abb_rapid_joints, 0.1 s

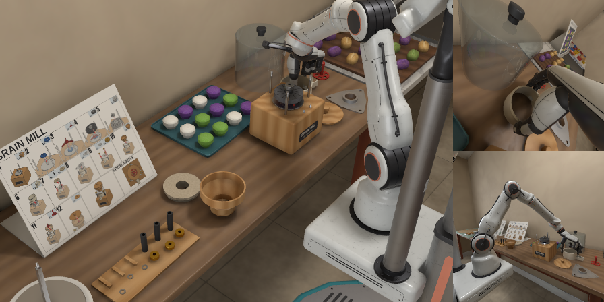R joints 29 26 103 -57 33 68, 605 -368 57, 0 0 -100, 42 -91 0, 102, tips 21 3 177, 34 126 178, 9 126 178, -13 57 86, -29 57 77. Torso joints 456. Base. Camera -419 1211 1275, 50 -59 -63, -76 -65 1
MoveAbsJ [28.6,26.1,103.0,-57.3,33.1,67.6], vmax, fine, tool0;
g_MoveTo 101.7;
Set_thumb [21.3,3.4,177.0];
Set_index [34.0,126.3,178.2];
Set_middle [8.5,126.3,178.0];
Set_ring [-13.4,56.6,86.0];
Set_little [-29.5,56.5,77.5];
Set_torso [455.8];
Set_base [0.0,0.0,0.0];

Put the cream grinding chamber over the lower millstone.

MoveAbsJ [28.5,24.8,102.5,-55.3,34.5,64.5], vmax, fine, tool0;
g_MoveTo 86.8;
Set_thumb [22.4,29.4,176.8];
Set_index [32.9,112.4,178.3];
Set_middle [8.5,114.4,177.1];
Set_ring [-14.5,57.6,83.2];
Set_little [-29.5,57.4,75.4];
Set_base [0.2,0.0,0.0];
